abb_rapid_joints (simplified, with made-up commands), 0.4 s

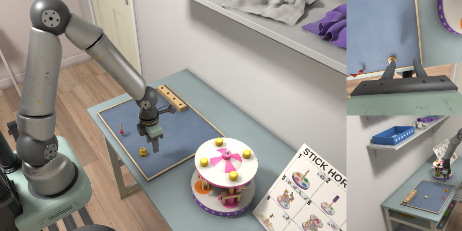R joints -29 23 -43 133 29 33 -31, 395 -59 886, 1 0 -100, -11 -99 0, 48. Torso joints 502. Camera 55 -749 1708, 40 63 -67, 83 -56 -3
MoveAbsJ [-28.6,22.6,-42.8,133.4,29.2,32.8,-30.7], v10, fine, tool0;
g_MoveTo 48.2;
Set_torso [502.2];

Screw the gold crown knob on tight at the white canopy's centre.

MoveAbsJ [-31.3,25.5,-35.5,137.8,36.1,25.0,-34.6], v200, fine, tool0;
